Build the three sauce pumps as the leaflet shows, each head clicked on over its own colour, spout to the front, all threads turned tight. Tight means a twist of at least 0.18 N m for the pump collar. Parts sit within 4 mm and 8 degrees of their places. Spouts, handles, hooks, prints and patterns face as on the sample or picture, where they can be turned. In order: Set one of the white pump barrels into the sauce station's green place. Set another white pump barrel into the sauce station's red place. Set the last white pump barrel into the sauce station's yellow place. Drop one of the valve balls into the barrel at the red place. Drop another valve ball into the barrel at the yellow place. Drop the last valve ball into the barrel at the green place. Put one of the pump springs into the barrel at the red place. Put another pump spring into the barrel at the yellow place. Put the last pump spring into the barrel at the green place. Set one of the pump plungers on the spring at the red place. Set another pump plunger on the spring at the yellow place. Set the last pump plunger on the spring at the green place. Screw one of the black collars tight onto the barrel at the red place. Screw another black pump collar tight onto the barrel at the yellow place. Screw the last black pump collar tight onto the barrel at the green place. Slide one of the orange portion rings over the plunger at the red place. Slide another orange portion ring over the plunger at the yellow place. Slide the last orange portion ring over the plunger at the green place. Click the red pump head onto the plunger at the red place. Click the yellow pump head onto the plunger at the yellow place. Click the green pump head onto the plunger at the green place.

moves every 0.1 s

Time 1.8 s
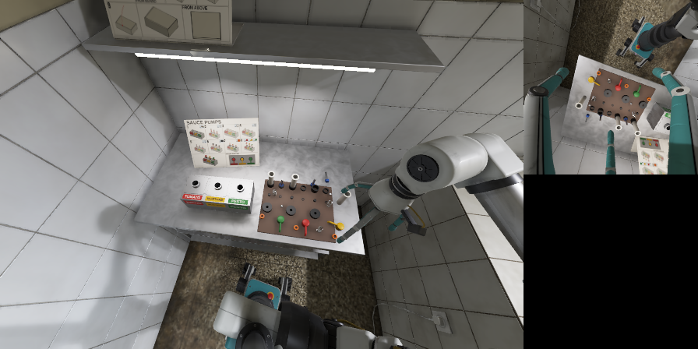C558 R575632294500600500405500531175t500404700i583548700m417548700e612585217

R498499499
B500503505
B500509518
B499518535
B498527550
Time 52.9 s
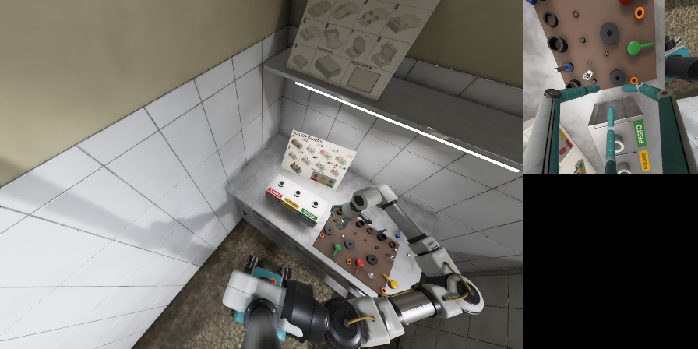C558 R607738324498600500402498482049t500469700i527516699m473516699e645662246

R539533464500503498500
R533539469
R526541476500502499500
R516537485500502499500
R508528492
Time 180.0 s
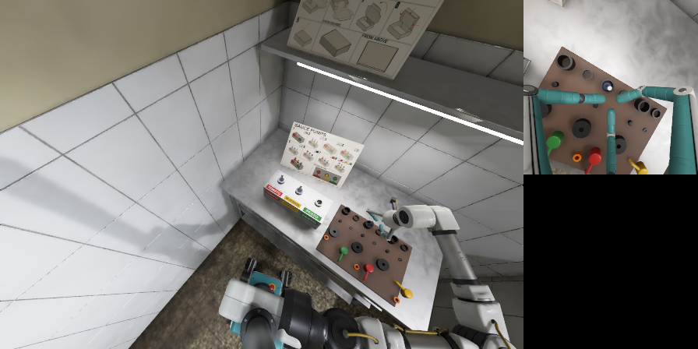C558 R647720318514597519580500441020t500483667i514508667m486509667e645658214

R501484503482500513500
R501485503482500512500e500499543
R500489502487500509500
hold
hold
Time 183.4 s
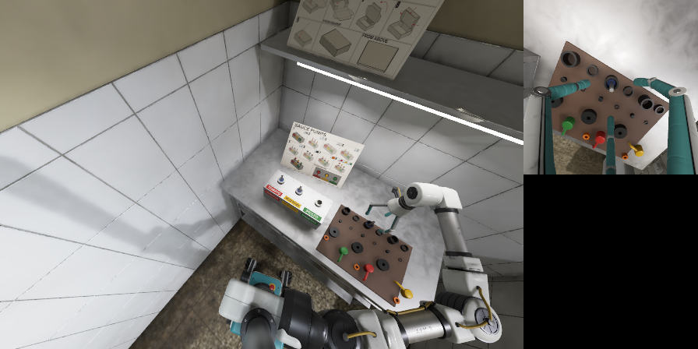C558 R647718321499600499580500441092t500450700i548527700m454526700e644659233

Rt500512500i490494500m510494500
Rt500512500i490494500m510494500
Rt500512500i490494500m510494500
Rt500512500i489494500m511494500
Rt500512500i489494500m511494500
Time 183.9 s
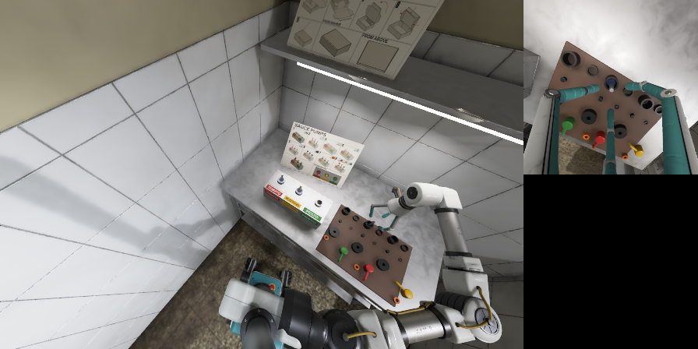C558 R647718321499600499580500441055t500470700i532518700m470517700e644659233

Rt500511500i489494500m511494500
Rt500505500i489494500m510494500
Rt500503500i495497500m505497500
Ri495497500m503498500
R498501499t500505498i495497498m505497498
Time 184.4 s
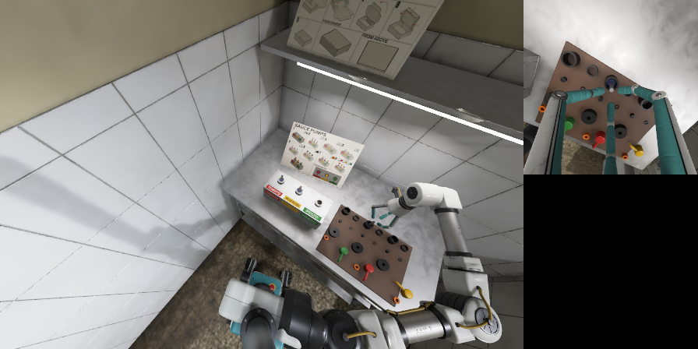C558 R647718321499600499580500441028t500480700i519511700m482510700e644659233

R498503499t500501500i498499500m501499500
R498505499t500499500
R498506500m498501501
R498506500
R499507499
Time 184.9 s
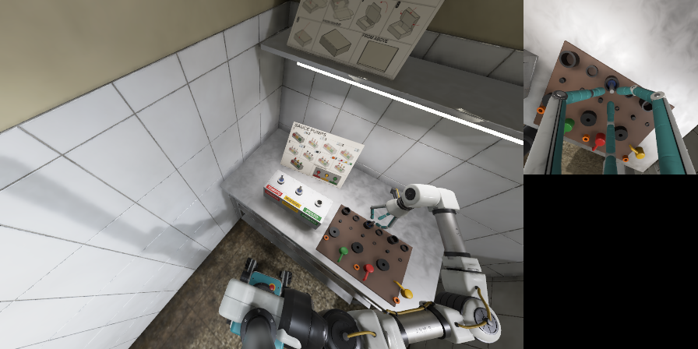C558 R647721321499600499580500440026t500480699i517510700m483509700e644659233

R499507499
R499506499
R498506500
R498506500
R498506499
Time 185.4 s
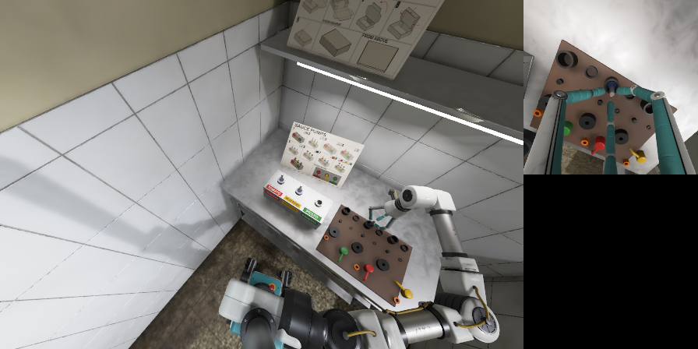C558 R647725321499600499580500441026t500480699i517510700m483509700e644660233

R499506499
R499506499
R499506499
R499506499
R498506499
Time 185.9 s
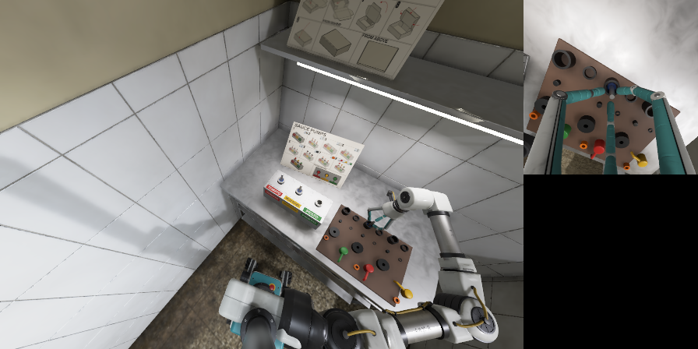C558 R647728321499600499580500441026t500480699i517510700m483509700e644661233

R498506500
R498506500
R499506500
R499506499
R499506499
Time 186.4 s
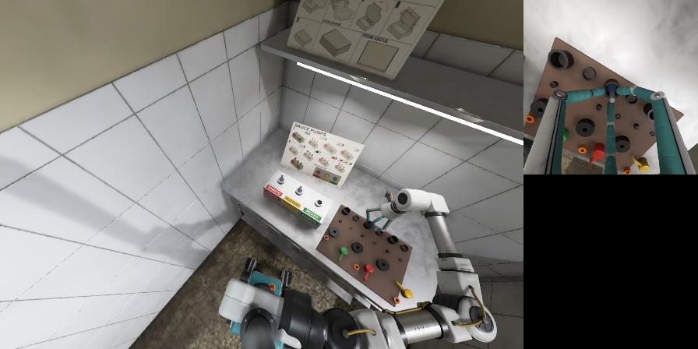C558 R647731321499600499580500441026t500480699i517510700m483509700e644662233

R499506499
R498504499
hold
hold
hold
Rt500504500i496497500m504498500
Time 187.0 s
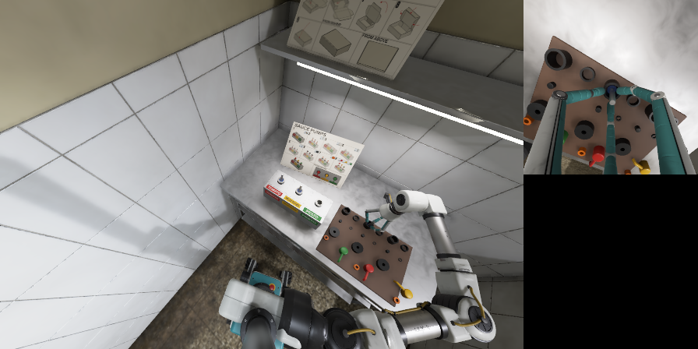C558 R647734321500600499580500441026t500480699i517510700m483509700e644663232

Ri495497500
Rt500504500i495497500m505498500
Rt500504500i495497500m504498500
Rt500504500i495497500m504497500
Rt500504500i495497500m504497500
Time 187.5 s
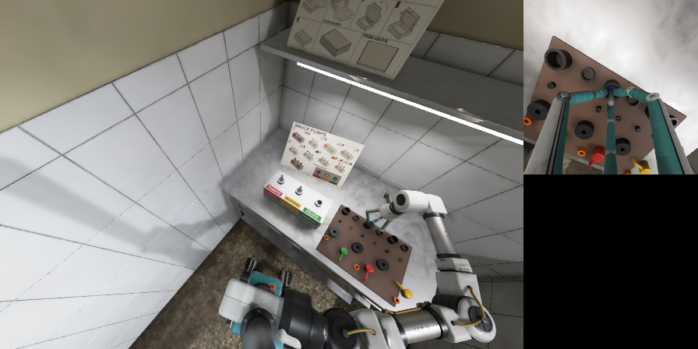C558 R647734321499600499580500441012t500487699i510506700m489506700e644663232

Rt500504501i499500500m501500500
R499499500t500501500i498499499m502500499
Rt500504498i491495496m508496497
Rt500509496i484491493m515491494
Rt500513495i481489492m519489492
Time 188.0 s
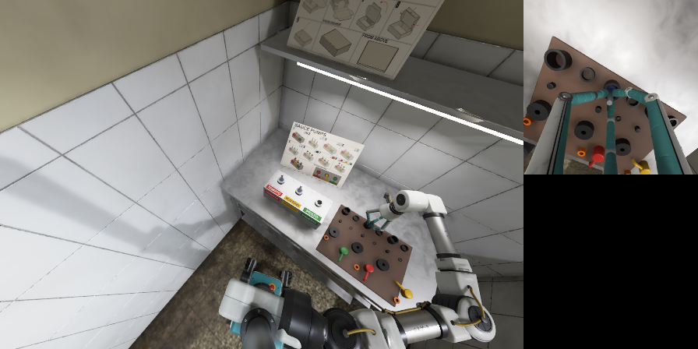C558 R647734321499600499580500441007t500489699i508504699m491505699e644663232

Ri482490492
Ri482491492
Rm517490492
hold
hold
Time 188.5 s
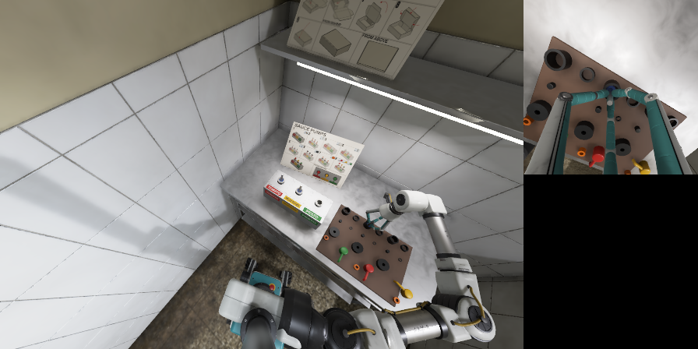C558 R647734321499600499580500441006t500490699i508504699m491505699e644663232

R499496499
R499491499501500499500e499497498
R499482499e498493498
R498474499e497486499
R498469499e497482501
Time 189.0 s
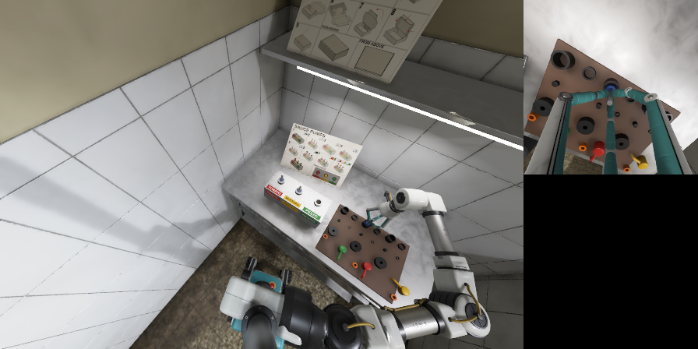C558 R648733324500600500580500441006t500490699i508504699m491505699e645666235

R498465500e497480502
R498467500e498479502
R499472499e498481501
R499475499e498481501
R499474499e498481501
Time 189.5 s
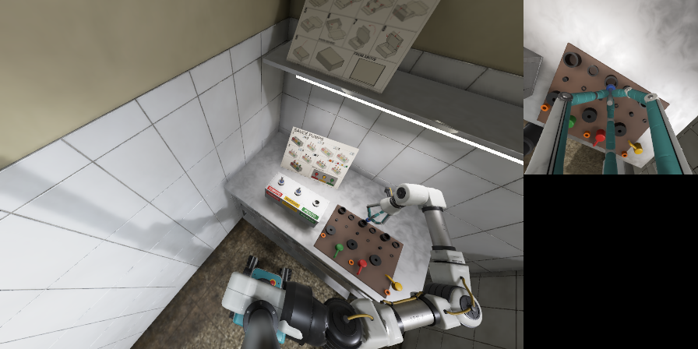C558 R649732329500600500580500440006t500490699i508504699m491505699e645669240

R498476499e498481501
R498482499e498484501
hold
Ri482492492
hold
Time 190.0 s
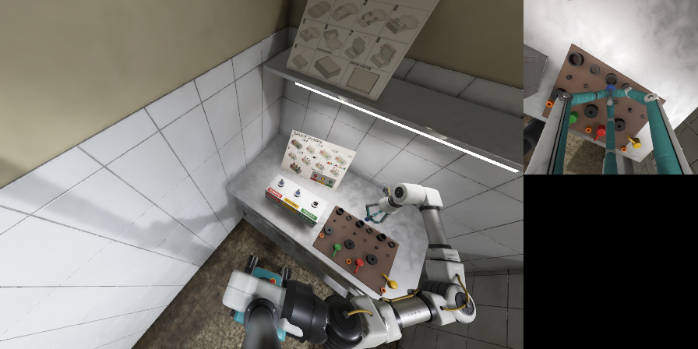C558 R650734330500600500580500441006t500490699i508504699m491505699e645670241

R499497499500500500500
hold
hold
R490496502
R481493505
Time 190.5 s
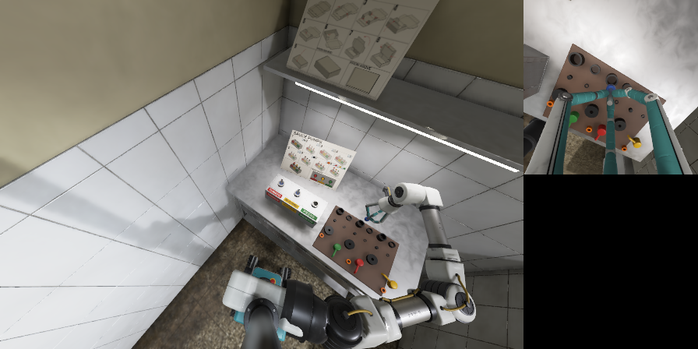C558 R648734331500600500580500441006t500490699i508504699m491505699e645670242

R465489510
R453486513
R443484516
R440483517
R437483518
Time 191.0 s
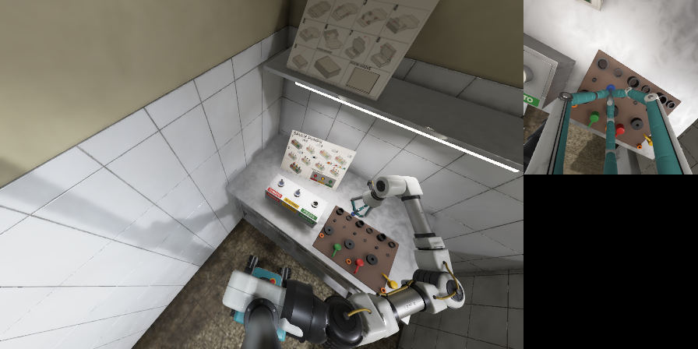C558 R627728337500600500580500441006t500490699i508504699m491505699e643671250

R437483518
R436485518
R436485518e488494537
R436486518e487491537
R437487518e486485537
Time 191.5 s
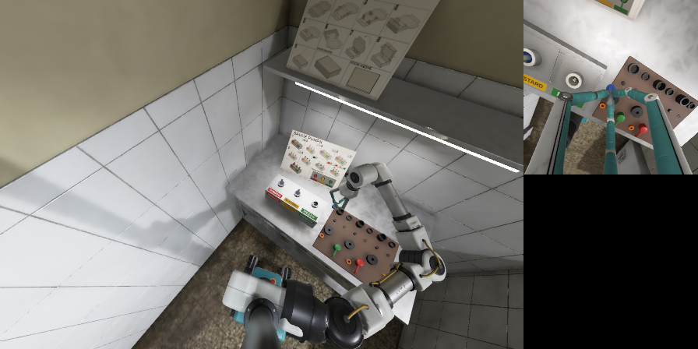C558 R599722345501600500580499441006t500490699i508504699m491505699e638670266

R439491517e484490536
R443494516e483489534
R455500512e488491523
R469504507e492495514
R484505503e497499505
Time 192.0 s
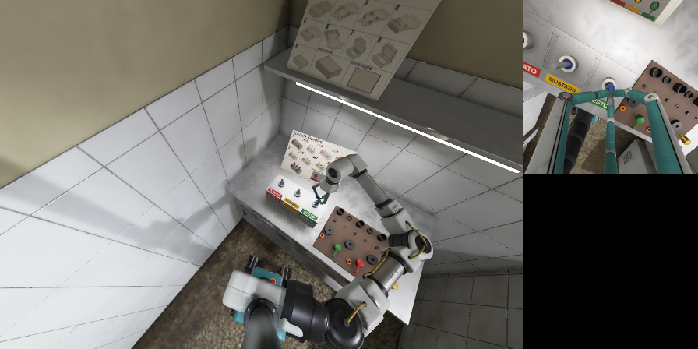C558 R579721350501600500580499441006t500490699i508504699m491505699e631666280

Rt500512495i482493493
hold
hold
hold
hold
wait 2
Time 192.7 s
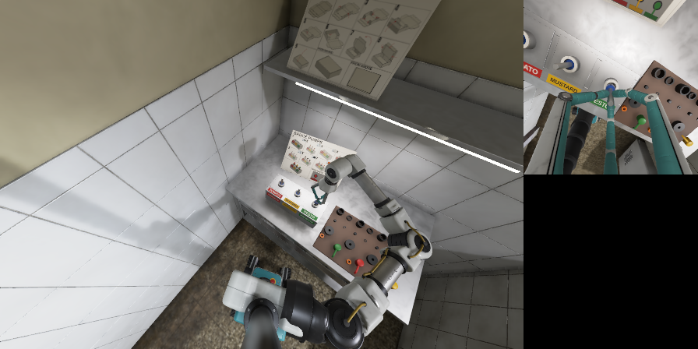C558 R579722351500600500580500441006t500491698i507505699m490505699e631666281

R499500500498500499500
R500502500496500499500
R499505500
R499507500t500511496i483491493m518490492
R499509499
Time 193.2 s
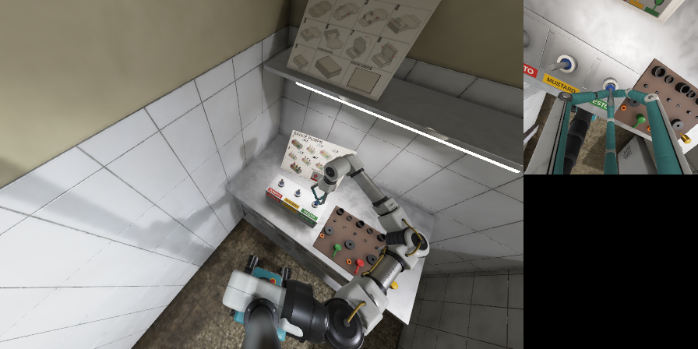C558 R579724351501600496580497441006t500491698i507505699m491505699e630666283

R499509499
R499511499
R498512499
R498515499
R498514500
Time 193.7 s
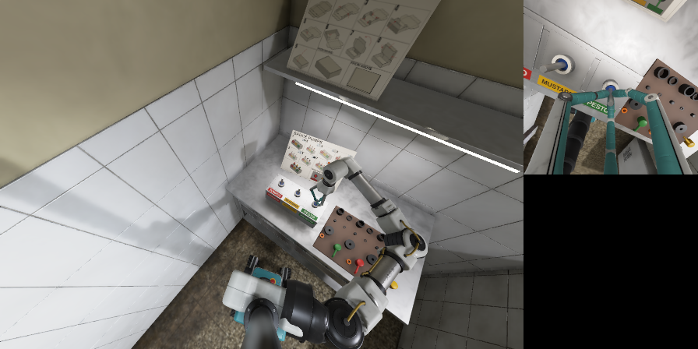C558 R579730351501600497580497441006t500491698i507505699m491505699e630668282

R499510500
hold
R499501499
R499499499
R499498499
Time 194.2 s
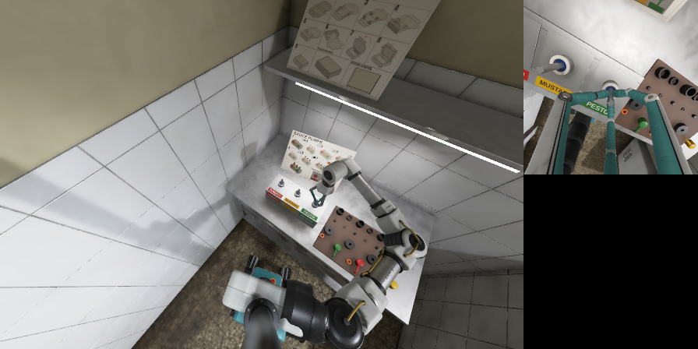C558 R579731351501600496580497441006t500491698i507505699m491505699e630669282

hold
hold
hold
hold
Rt500510497m519490492
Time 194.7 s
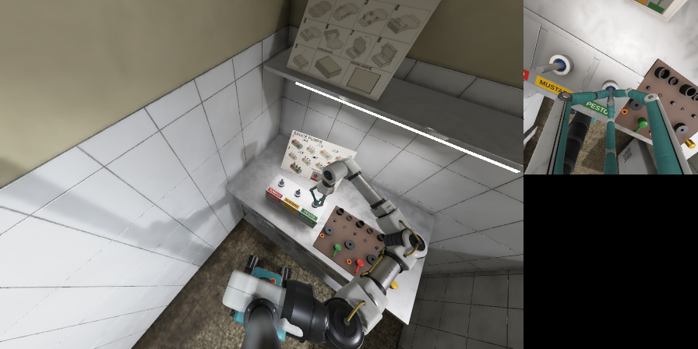C558 R579730351501600496580497441006t500491698i507505699m491505699e630669282

hold
hold
hold
R498498500t500505498i491495496m510495496
Rt500501500i500500501m500500501
R498497500t500499500i501501500m499500500
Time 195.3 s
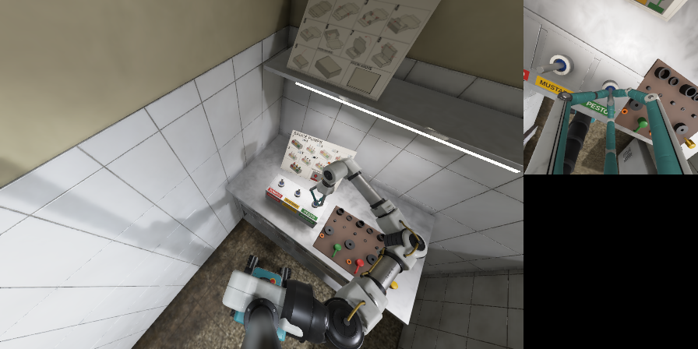C558 R579730351501600496580497441008t500490698i508505700m490506700e630669282

R499496499t500498500i501501500m499501500
R499492499t500498500i501501499m499501499
R499486499t500497500i502501500m498501500
R498475499500499500500t500491501i509505500m493504500
R499465498500498500500t500486501i513507500m488507500e501480502
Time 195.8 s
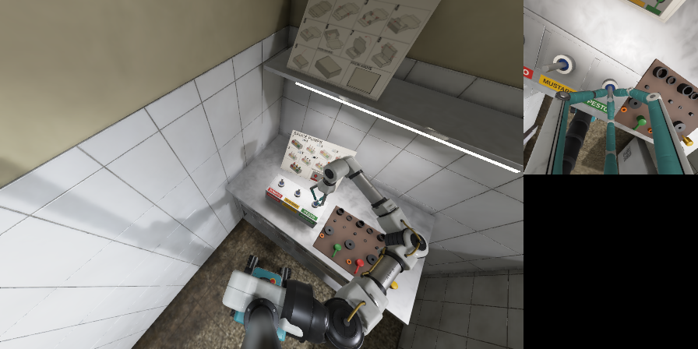C558 R579726351501600496581497441017t500484699i512507700m487508700e630667282

R503464492500495500500t500482501i516509500m485509500e506474495
R509471484500493500500t500482500i516509500m484509500e513478483
R518487472501489500500t500486500i513507500m488507500
R526501463501487501500t500493500
R530517457501484501500
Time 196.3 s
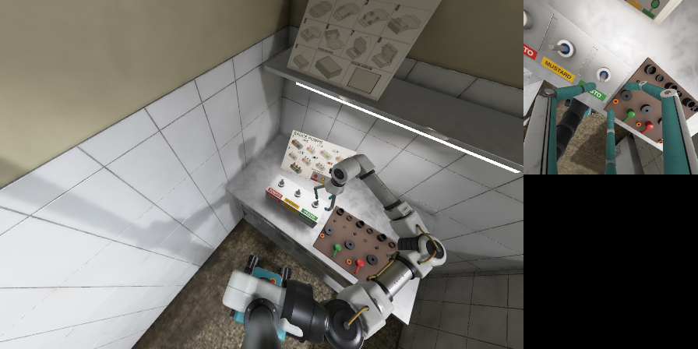C558 R585717343501600498587498451065t500460700i534519700m466519700e636660274

R530529456500483501500
R527539459500483500500
R524545464500483500500
R520551469501482500500
R516554474501482500500
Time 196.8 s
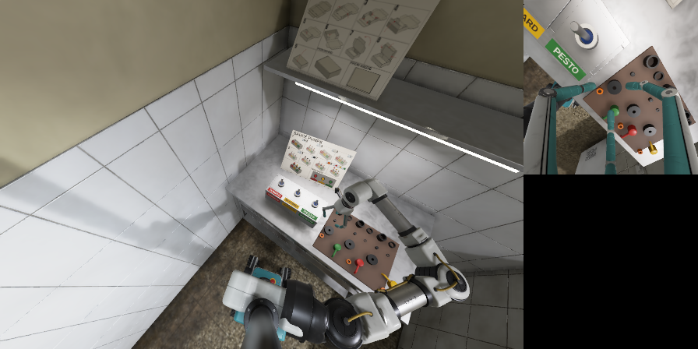C558 R597734326501600499597499476067t500460700i535520700m466520700e644666252

R512555481501483500500
R508553487501485500500
R504543492501488500500
R501531496501492500500
R499516498500495500500
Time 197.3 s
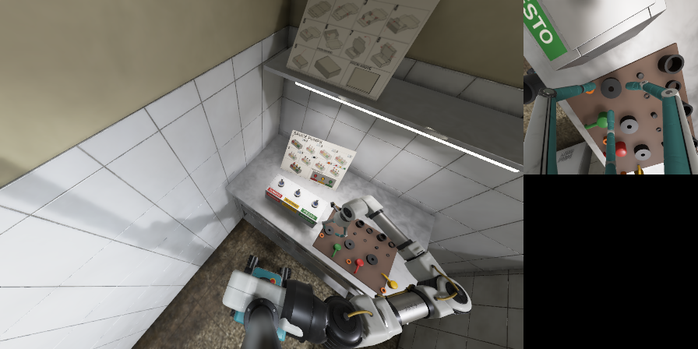C558 R601756321500600500600500498067t500460700i535520700m466520700e644671244

R499507499500498500500
hold
hold
hold
hold
hold
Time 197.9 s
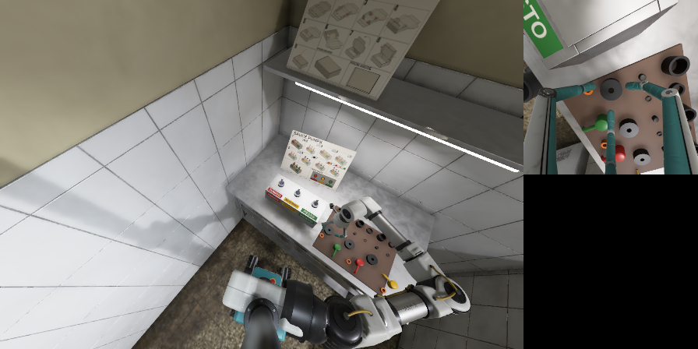C558 R601758321500600500600500499067t500460700i535520700m466520700e644672244

R498509499
R497520499
R497526499
R498524499
R499516499
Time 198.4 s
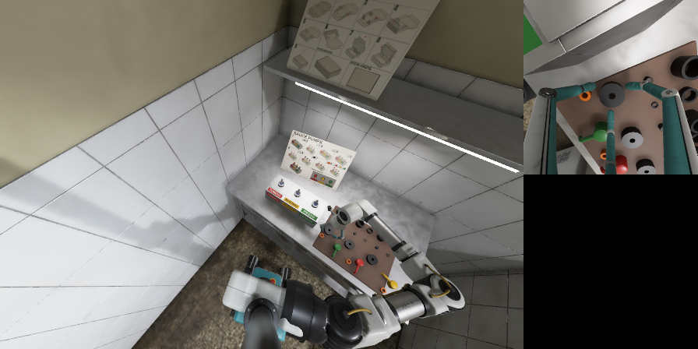C558 R601767320500600500600500499067t500460700i535520700m466520700e644675245

hold
hold
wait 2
Rt500505500i495498500m504497500
hold
Rt500505500i495497500m504497500
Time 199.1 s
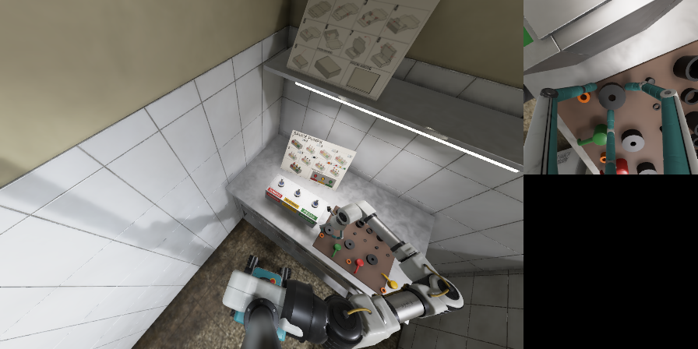C558 R601768320500600500600500499060t500464700i531518700m468518700e644676245

Rt500506500i496497500m505498500
Rt500506500i496497500m505498500
Rt500506500i495497500m505498500
Rt500506500i499500500m501500500
Rt500504499i495497499m505497499
Rt500507498i489494497m511494497
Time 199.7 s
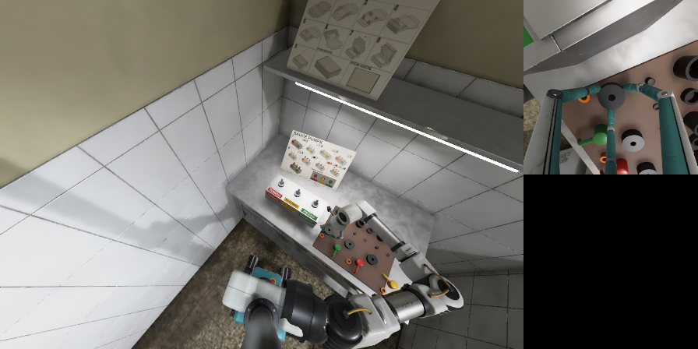C558 R601768320500600500600500499050t500471700i528517700m472517700e644676245

Rt500510496i484490495m516490495
R499495499500499500500t500511497
R499488499500498500500
R498475500500494500500m515492496
R497460502500488500500
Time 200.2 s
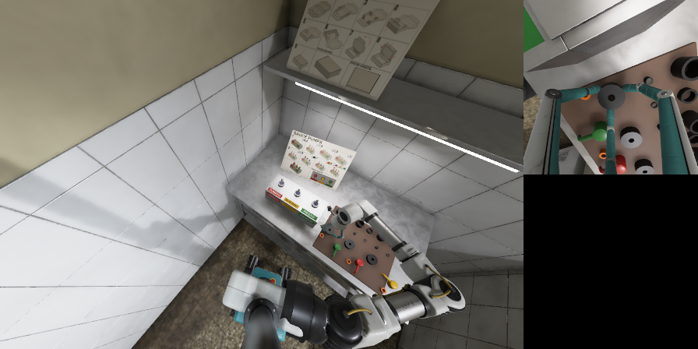C558 R601764320500600500600500502047t500471699i527515699m473515699e644674244

R494447505500483500500
R492439507500479500500
R487436511500477500500
R484436516500477500500
R478439521499477500500
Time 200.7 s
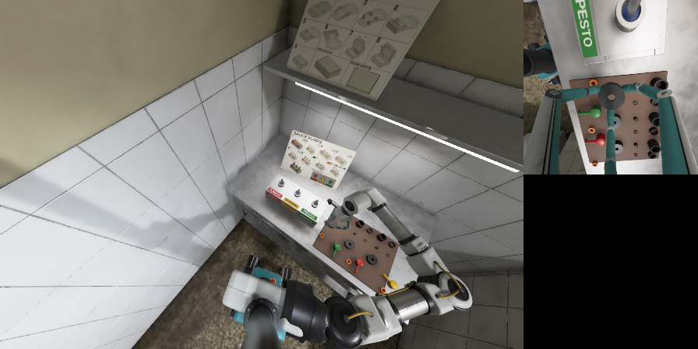C558 R597739325500600501594500533047t500472699i527515699m473516699e644668249

R474443526499477499500
R469448531500477499500e488485544
R465454535500477500500e484483548
R462460538500477500500
R459467541500477500500
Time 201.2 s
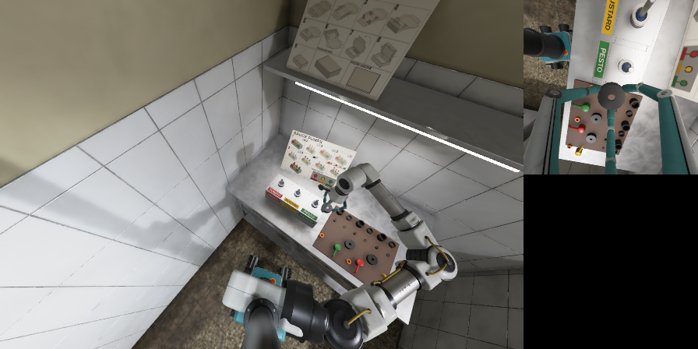C558 R584716338500600500577500564047t500472699i527515699m473516699e637660270

R457473544500477500500
R455478545500477500500e466483552
R453484546501477500500e464479548
R452489547501477500500e461481546
R452495546501477500500e458488544
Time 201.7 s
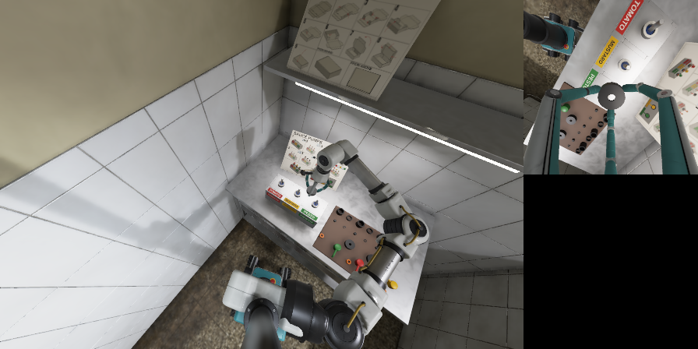C558 R565708359499600499549501587047t500472699i527515699m473516699e622653293

R452501546501477500500
R452505545501478500500
R452509542501478500500
R458513534501481500500
R468514523501485500500
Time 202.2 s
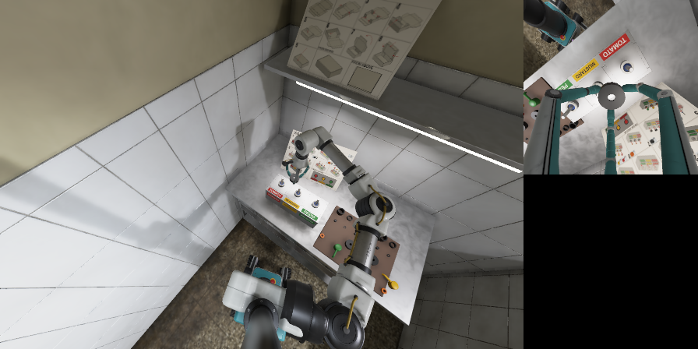C558 R545710377500600499517501598047t500472699i527515699m473516699e600651310

R480511513502490500500
R490506505
Rt500510498i485492496
hold
hold
